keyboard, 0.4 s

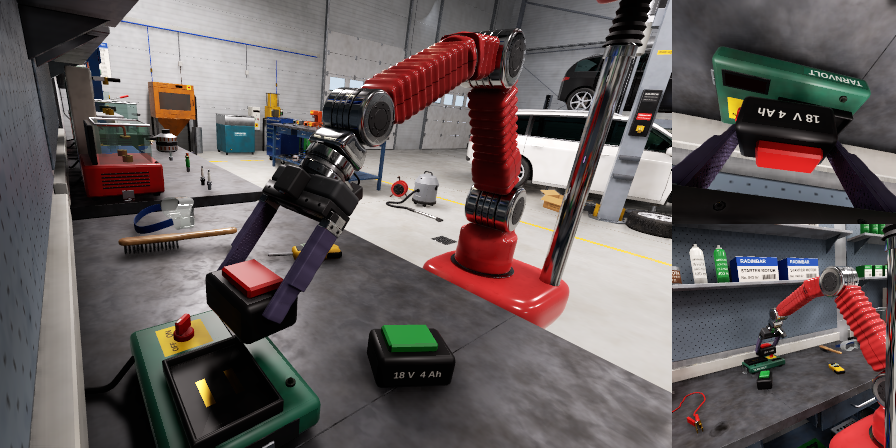R -92 220 377, -45 78 -43, 68 -1 -74, 110. Camera 358, 2 32 95, 100 -7 0

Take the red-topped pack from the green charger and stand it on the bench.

> d16 f5 w74 q5 x18
